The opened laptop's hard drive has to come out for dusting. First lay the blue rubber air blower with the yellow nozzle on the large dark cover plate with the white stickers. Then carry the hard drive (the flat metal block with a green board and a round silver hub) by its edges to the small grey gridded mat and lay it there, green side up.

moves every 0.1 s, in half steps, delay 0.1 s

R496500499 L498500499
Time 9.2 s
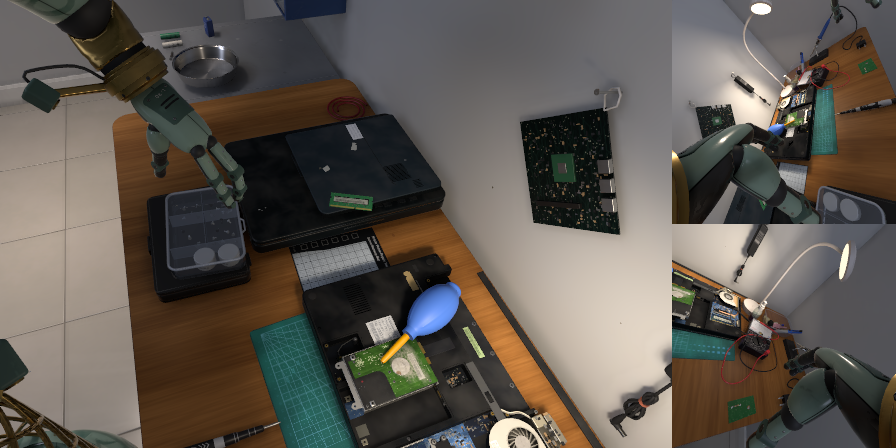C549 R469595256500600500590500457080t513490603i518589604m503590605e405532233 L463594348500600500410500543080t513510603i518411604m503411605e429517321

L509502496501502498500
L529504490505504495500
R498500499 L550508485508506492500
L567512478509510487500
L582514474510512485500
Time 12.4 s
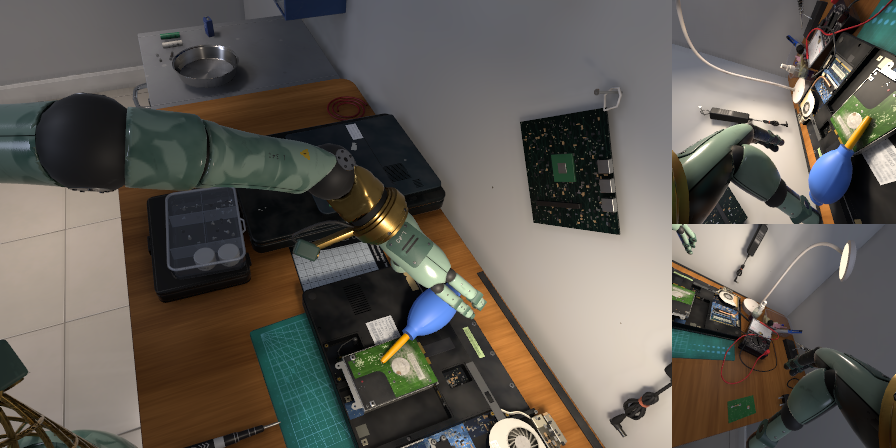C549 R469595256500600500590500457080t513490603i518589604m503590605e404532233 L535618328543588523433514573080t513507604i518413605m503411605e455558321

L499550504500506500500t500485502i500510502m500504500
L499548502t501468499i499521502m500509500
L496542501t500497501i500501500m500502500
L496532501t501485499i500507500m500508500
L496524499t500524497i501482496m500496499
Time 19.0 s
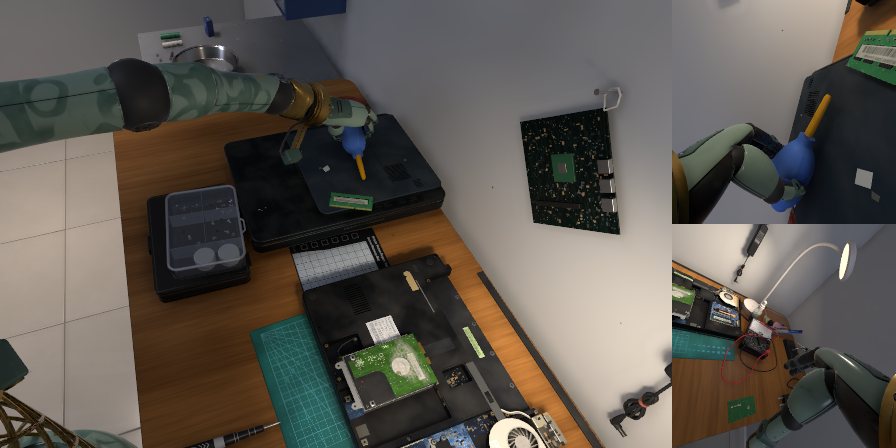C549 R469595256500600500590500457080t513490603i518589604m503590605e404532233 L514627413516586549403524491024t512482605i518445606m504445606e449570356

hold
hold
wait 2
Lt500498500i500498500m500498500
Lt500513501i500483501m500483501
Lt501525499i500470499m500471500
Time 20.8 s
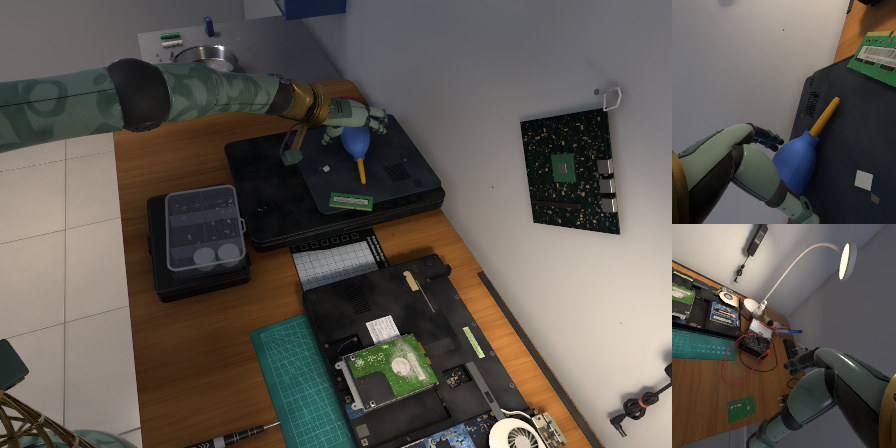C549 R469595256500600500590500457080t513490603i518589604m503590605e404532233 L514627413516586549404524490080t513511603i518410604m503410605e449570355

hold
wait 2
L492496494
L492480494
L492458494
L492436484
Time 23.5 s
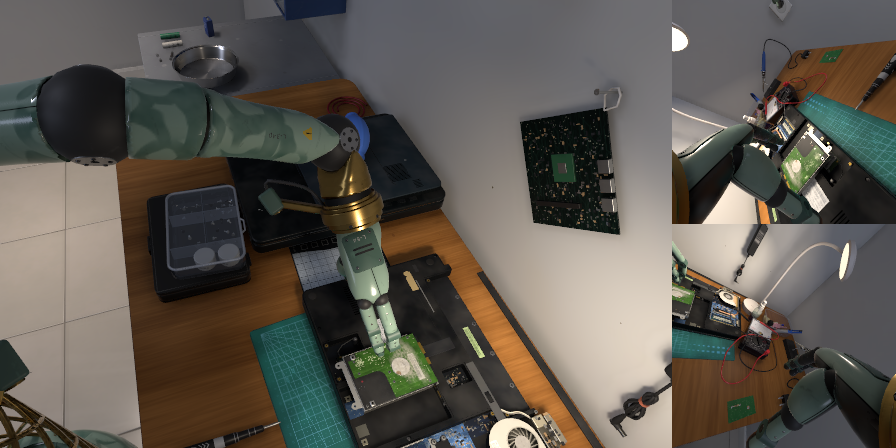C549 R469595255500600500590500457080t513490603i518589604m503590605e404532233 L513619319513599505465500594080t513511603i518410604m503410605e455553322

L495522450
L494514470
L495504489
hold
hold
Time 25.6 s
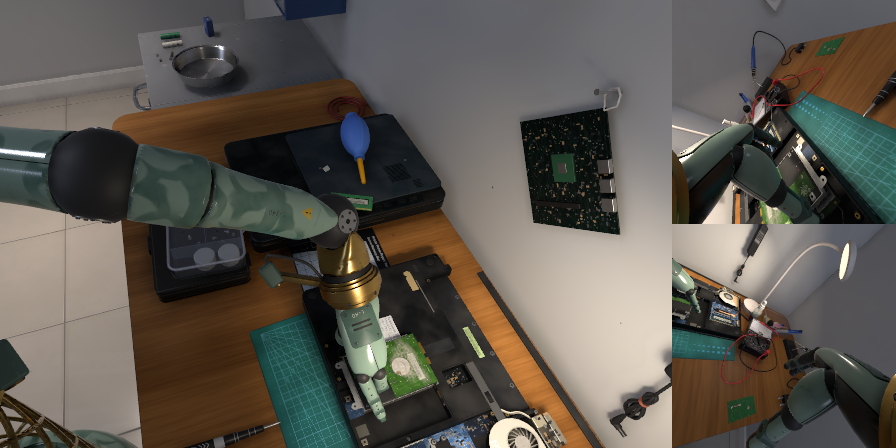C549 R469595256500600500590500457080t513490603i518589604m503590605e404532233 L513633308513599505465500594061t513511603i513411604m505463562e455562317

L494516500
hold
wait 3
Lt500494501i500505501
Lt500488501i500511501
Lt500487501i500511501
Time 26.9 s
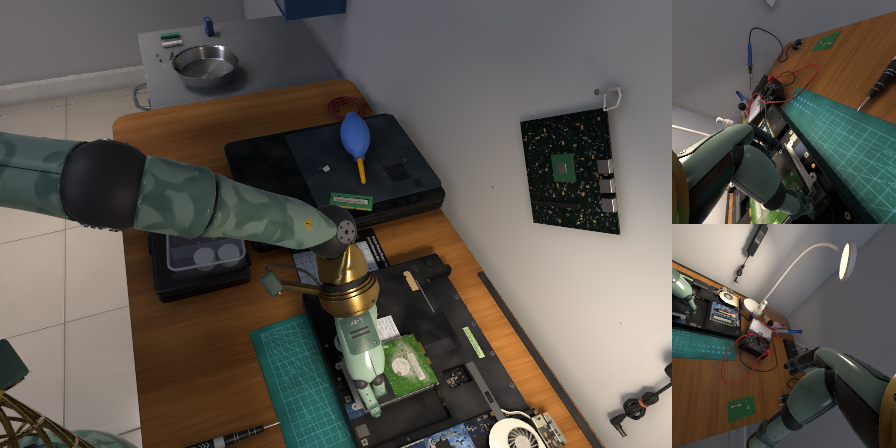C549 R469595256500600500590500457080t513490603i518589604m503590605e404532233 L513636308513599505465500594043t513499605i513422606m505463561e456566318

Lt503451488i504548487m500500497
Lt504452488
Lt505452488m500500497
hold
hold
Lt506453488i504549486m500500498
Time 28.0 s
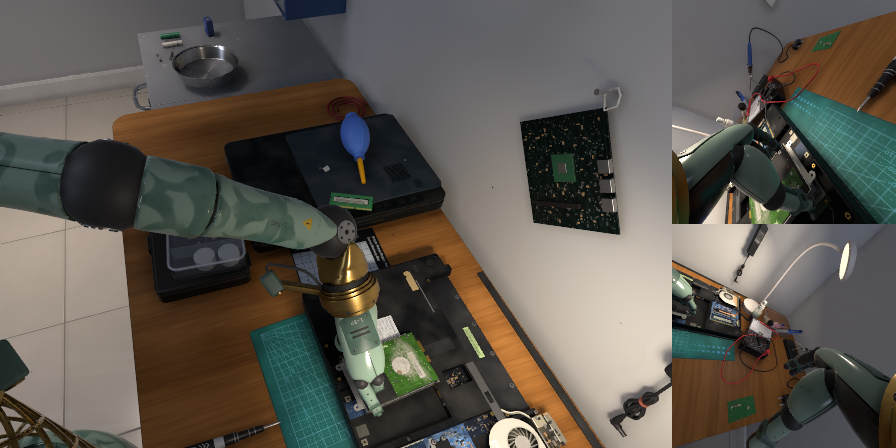C549 R469595256500600500590500457080t513490603i518589604m503590605e404532233 L513636308513599505465500594042t514497605i511422605m505463554e456565318

L494446500
L494436500t501453488
L494436500
L494448500
L493472498
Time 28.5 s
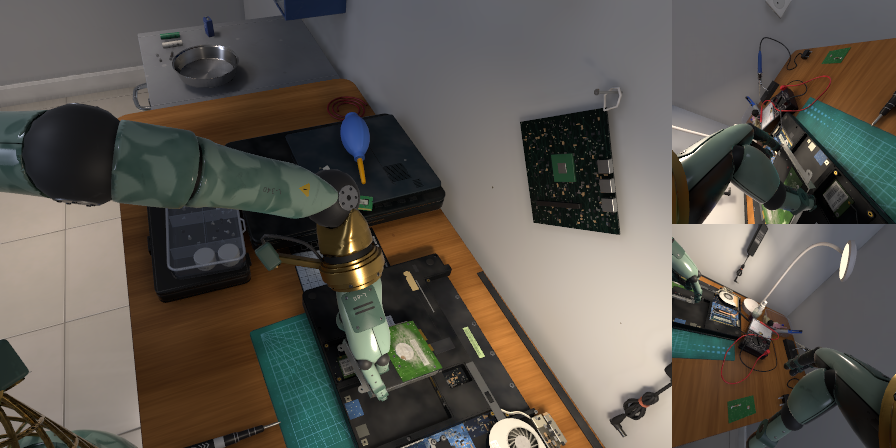C549 R469595256500600500590500457080t513490603i518589604m503590605e404532233 L513622308513599505465500594042t515497605i511422605m505462553e454555316

hold
Lt500454488
hold
hold
L482496519
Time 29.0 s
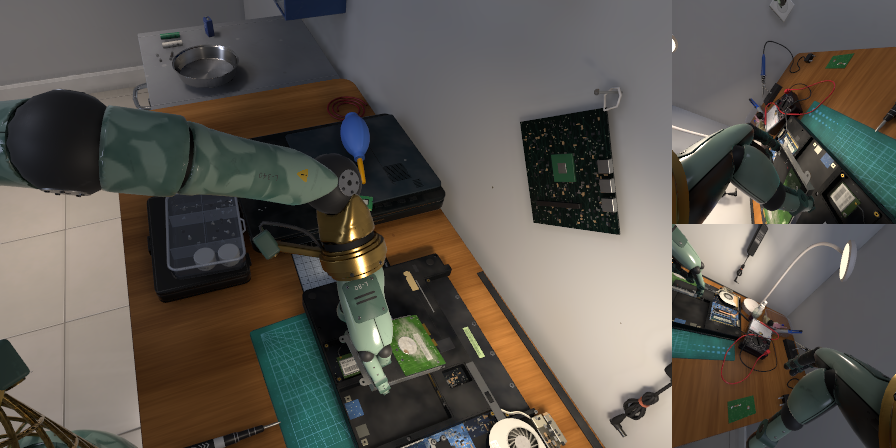C549 R469595256500600500590500457080t513490603i518589604m503590605e404532233 L513619307513599505465500594042t513497605i511422605m505462553e454553315

L469496539
L457496557499498498500
L450494569
L449494573502498499500
L447494574
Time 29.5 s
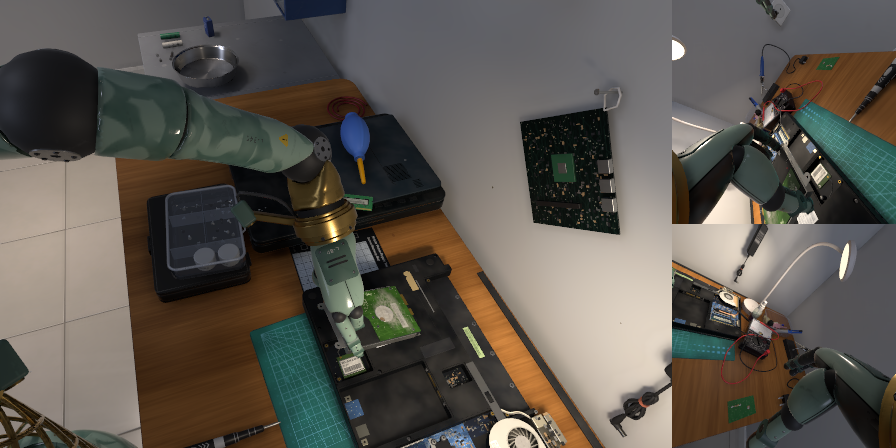C549 R469595256500600500590500457080t513490603i518589604m503590605e404532233 L505618320514599504464501593042t512497605i511422605m505462553e452546319

L447496574502498499500
L447500574
L447506574502498499500
L450516571e501506551
L461536556
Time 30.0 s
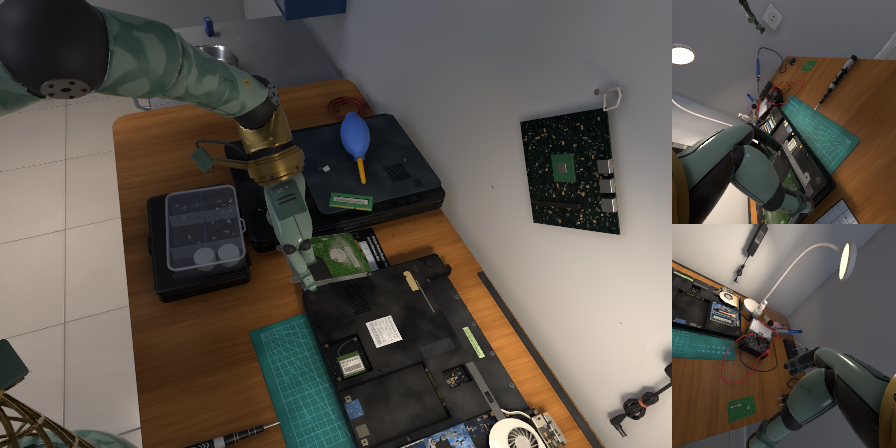C549 R469595256500600500590500457080t513490603i518589604m503590605e404532233 L492618341515599505462501593042t511497605i511422605m505462553e451541330

L474556536
L488562516
L495556503
L496544499
L496534499
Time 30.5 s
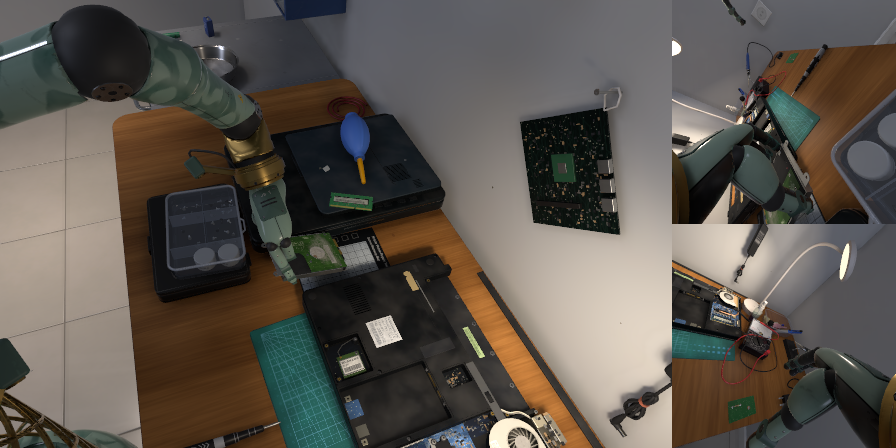C549 R469595256500600500590500457080t513490603i518589604m503590605e405532233 L486633350515599506462500593042t511497605i511422605m505462553e453550339

L496530499
L496530499
L498526499t502454488
L498518499
L498508499
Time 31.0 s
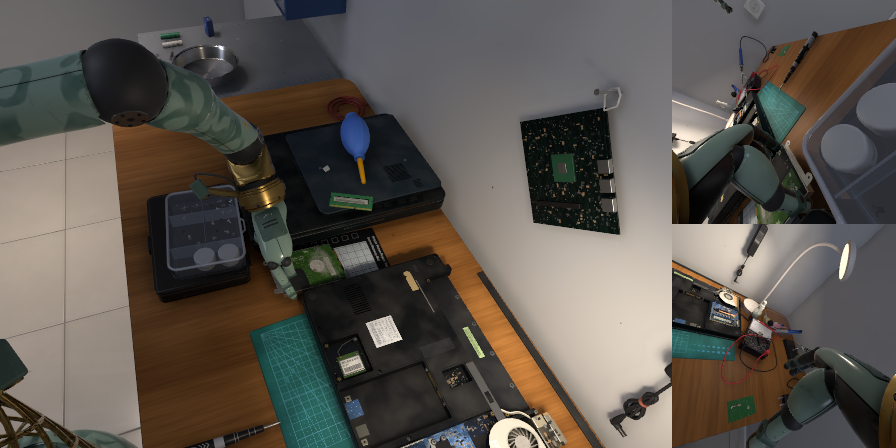C549 R469595256500600500590500457080t513490603i518589604m503590605e405532233 L486642350515599506462500593042t511497605i511422605m505462553e454558341

hold
L495498497
hold
Lt503464494i505539493
Lt501487500i502514501
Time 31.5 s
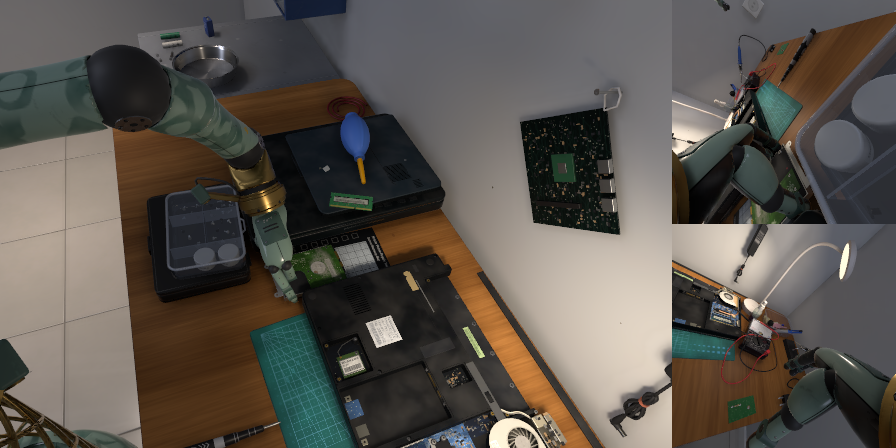C549 R469595256500600500590500457080t513490603i518589604m503590605e405532233 L486643350515599506462500593042t509497605i511422605m505462553e454559341

Lt500501500i499499500
Lt500502500i497497500
Lt501503500i498497500
Lt500503500i499496500
Lt502505500i500496500m500501504
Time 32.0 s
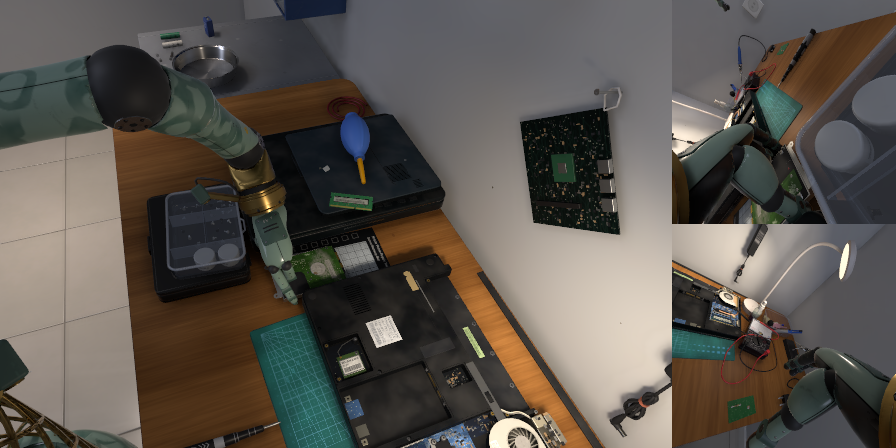C549 R469595256500600500590500457080t513490603i518589604m503590605e405532233 L486643350515599506462500593047t509501604i511419605m505462553e454559341

L498500499t503504500i501498500m500500505
Lm500500506
Lt502501500i501500500m500500505
L496496499m500500504
L496490499t501500500m500501503
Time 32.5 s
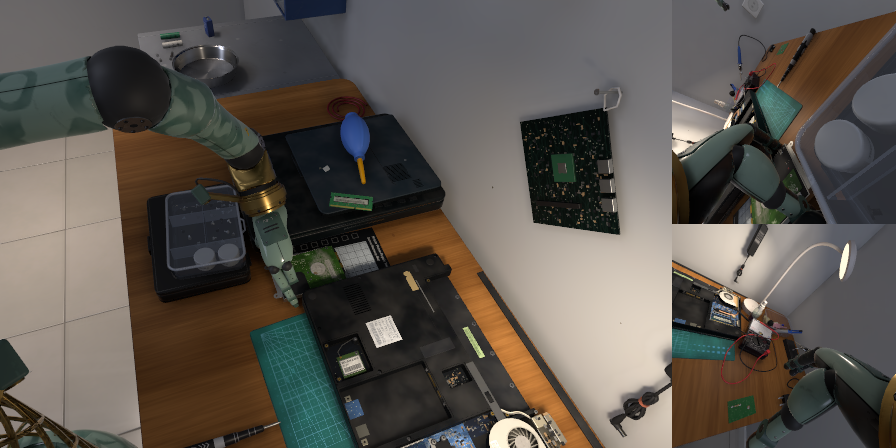C549 R469595256500600500590500457080t513490603i518589604m503590605e405532233 L486644350515599506462500593053t512506604i512416605m505463559e454559341

L498484499
L498478499
L496478499m500500501
L496486499
hold
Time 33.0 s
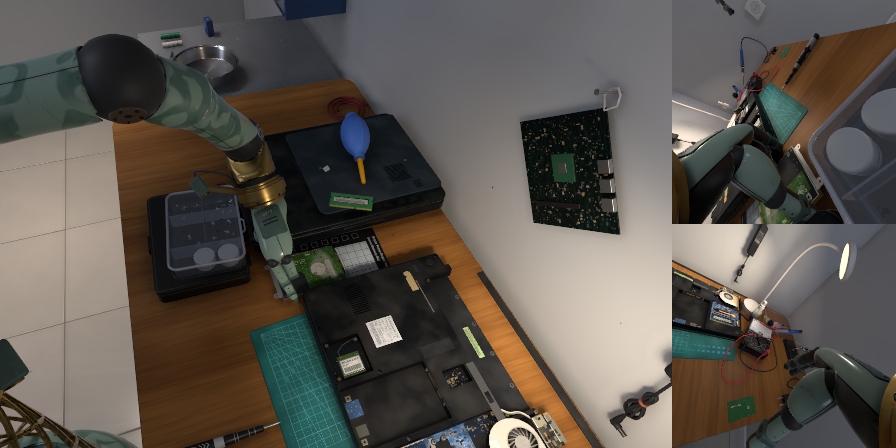C549 R469595256500600500590500457080t513490603i518589604m503590605e405532233 L486639350515599506462500593053t512505604i512416605m505464562e454555340

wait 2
Lt500501500
hold
L499500498
hold
L498498499
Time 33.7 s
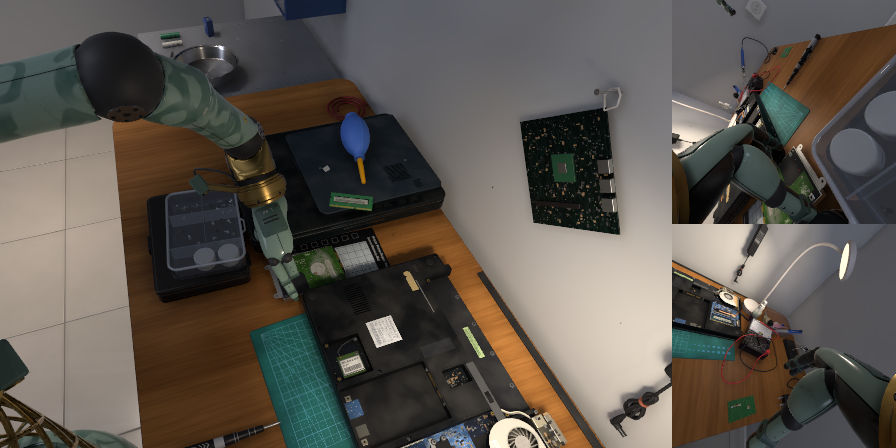C549 R469595256500600500590500457080t513490603i518589604m503590605e405532233 L487639350515599506462500593053t513506604i512416605m505464562e454555340

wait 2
L488498495495498514500t500496500i500504500
L479498491488496526500t500488500i500512500
L477498490485496531500t500488500
L477498492486496533500t500490500i500511500
L478498493487498528500t500490500i500504500
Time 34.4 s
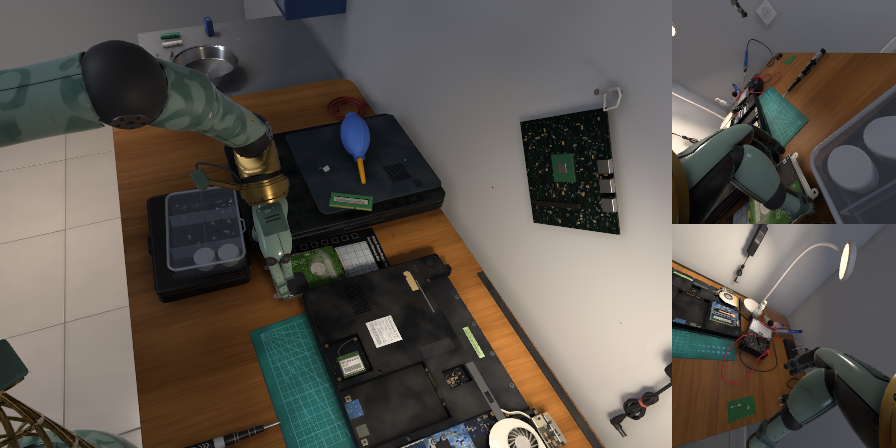C549 R469595256500600500590500457080t513490603i518589604m503590605e405532233 L483639348498600499460500592039t513497605i512426605m505464562e455558340

L481500492490498523500t500496500i500505500
L488508493t500497500i500504500
L493514498499500502500t500498500i500504500
L496516499t501496500i501505500
L498516499t501481496i502519496m500500498
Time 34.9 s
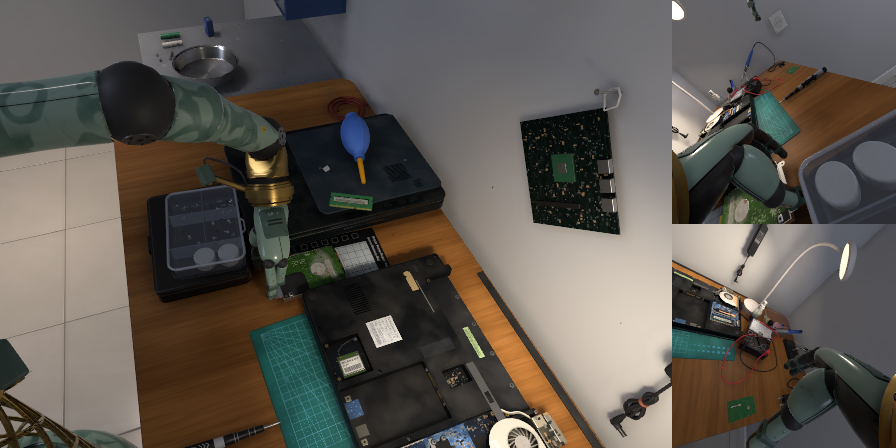C549 R469595256500600500590500457080t513490603i518589604m503590605e405532233 L479641347481598492459500591028t513489605i512433605m505464562e455563342

L507508502503500495500t501494499i501507499m500500499
L517500508505502488500t500503500i500496500m500500501
L519498509506504484500i499488502m500500501
L521498509506504484500t499507501i499489501
L521498511506504484500t499504500
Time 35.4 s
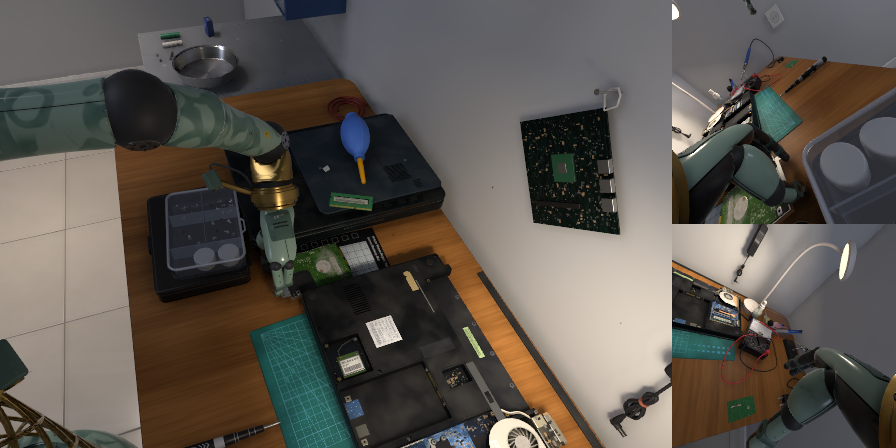C549 R469595256500600500590500457080t513490603i518589604m503590605e405532233 L483643348488599495460500592020t514484604i513438605m505464562e455565343

L521500511506502484500i499496500
L521498511507502486500i500499500
L520498511507504486500i500501500
L519498509507504486500t500492499i501508499
L517498508507502486500t501479496i502520496m500500498
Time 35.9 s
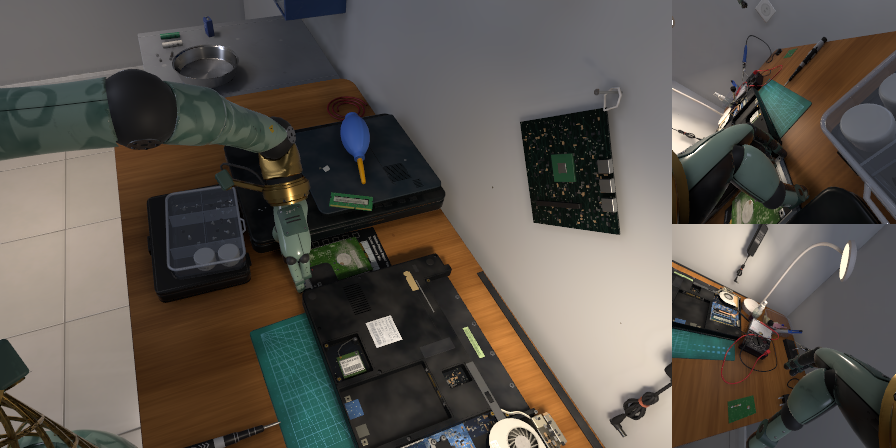C549 R469595256500600500590500457080t513490603i518589604m503590605e405532233 L490643352502600500463500593027t513487604i513432605m505464562e454566344

L507498504t502469491i503529491m500500497
Lt501480494i502520494
Lt498516503i498486503m500500502
Li498479506m500500502
Lt498521504
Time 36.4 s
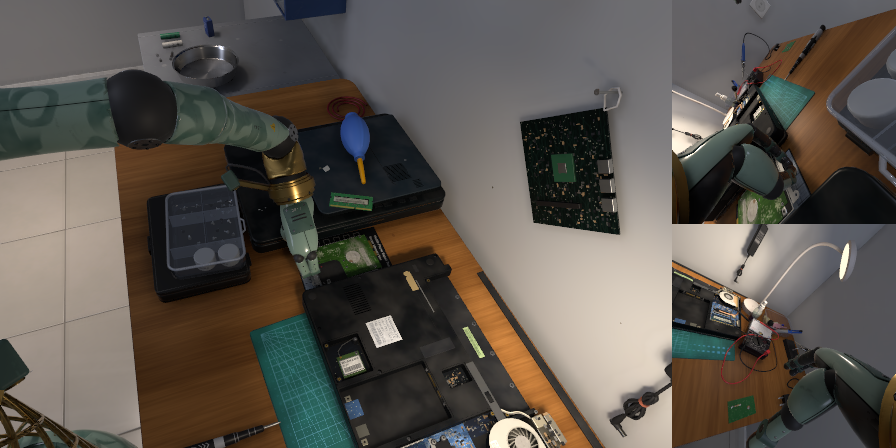C549 R469595256500600500590500457080t513490603i518589604m503590605e405532233 L494643354508600503464500593000t514466600i515453601m505464560e454567345

Lt499514501m500500501
Lt500509500i500496500
Lt500503501i500497500
L493492498t500502500i500494499
L484476494t500508500i500485499
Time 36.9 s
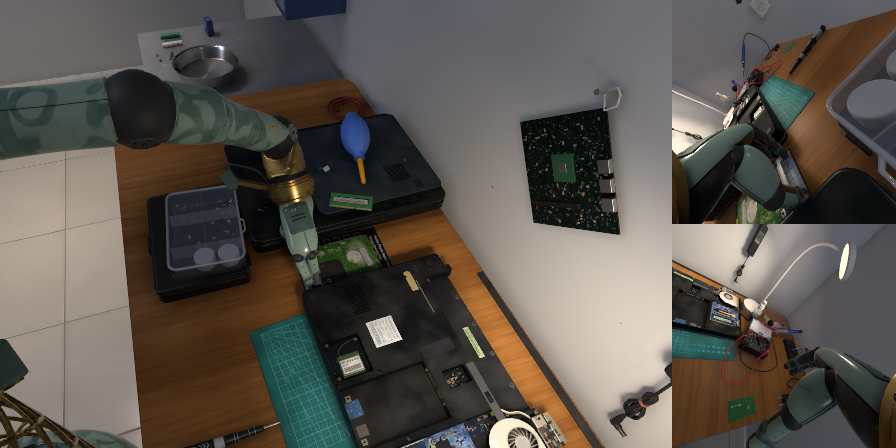C549 R469595256500600500590500457080t513490603i518589604m503590605e405532233 L493643354508600503464500593028t513490604i513435605m505464562e454567345

L477456490t500516500i500480500
L472434489t500519499i500481499
L470418489
L465412486t500510497i500496499
L462414483t500504499
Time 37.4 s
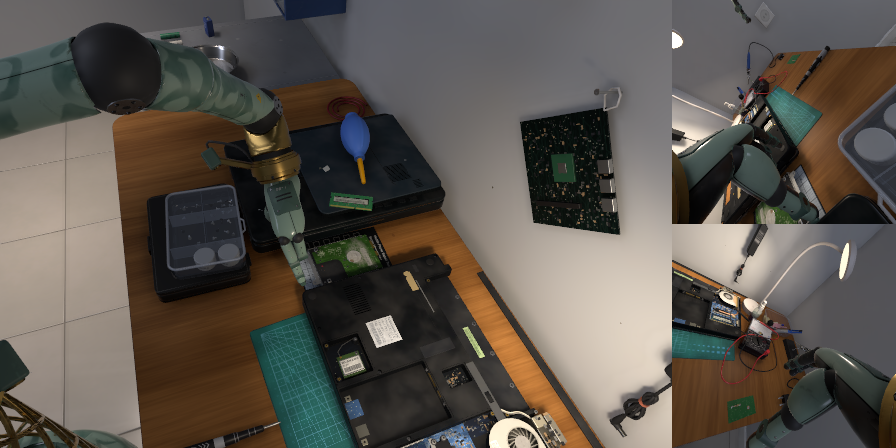C549 R469595255500600500590500457080t513490603i518589604m503590605e404532233 L488629352508600503464500593057t513507604i513411604m505464562e453551340

L462422483
L465432484
L470444487t500499500
L477458490
L486478493
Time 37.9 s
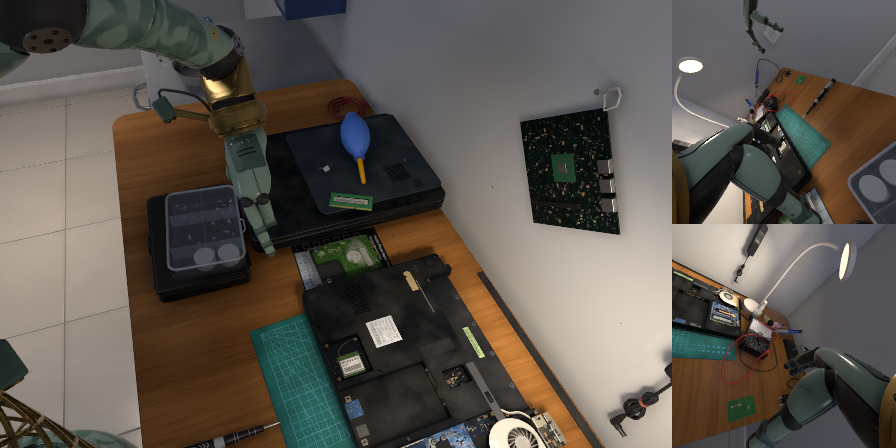C549 R469595256500600500590500457080t513490603i518589604m503590605e405532233 L479609348509600504464500593061t512511603i513411604m505464562e447534332

hold
hold
L498500499
hold
hold
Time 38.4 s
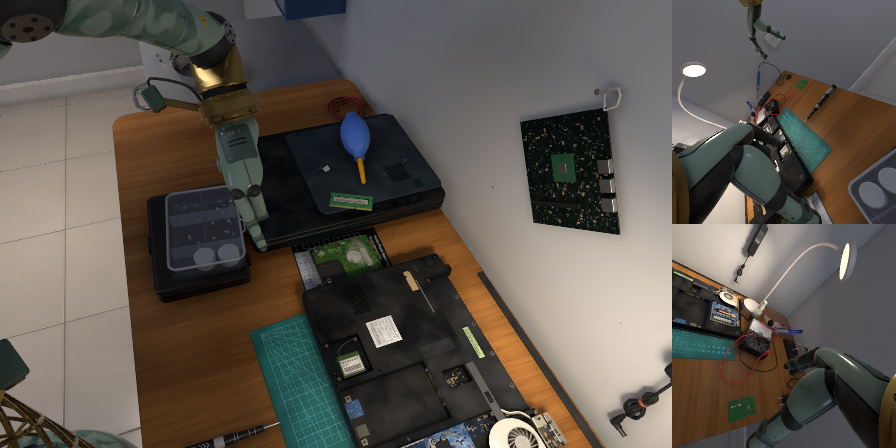C549 R469595256500600500590500457080t513490603i518589604m503590605e405532233 L478606347508600503464500593060t512510603i513411604m505464562e446532331

hold
hold
hold
hold
hold
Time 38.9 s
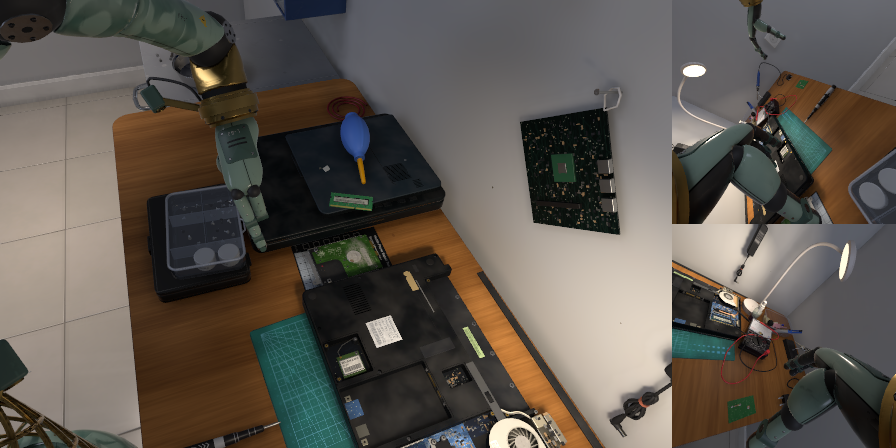C549 R469595256500600500590500457080t513490603i518589604m503590605e405532233 L478606347508600503464500593060t512510603i513411604m505464562e446532331

hold
hold
hold
hold
hold
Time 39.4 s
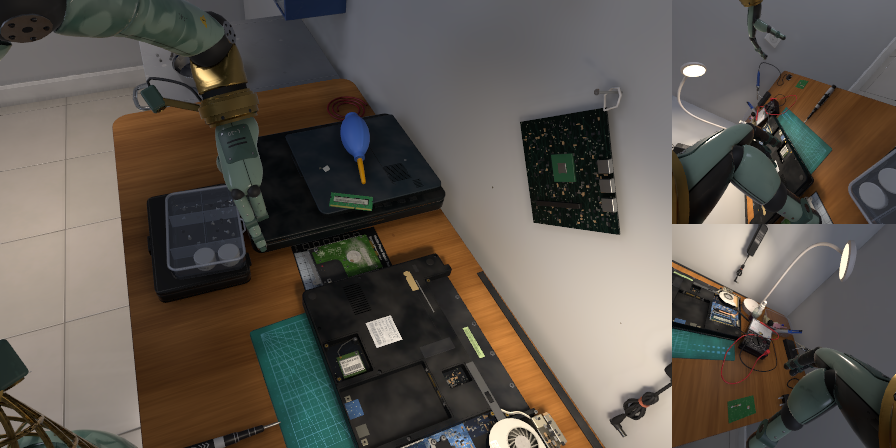C549 R469595256500600500590500457080t513490603i518589604m503590605e405532233 L478606347508600503464500593060t512510603i513411604m505464562e446532331

done
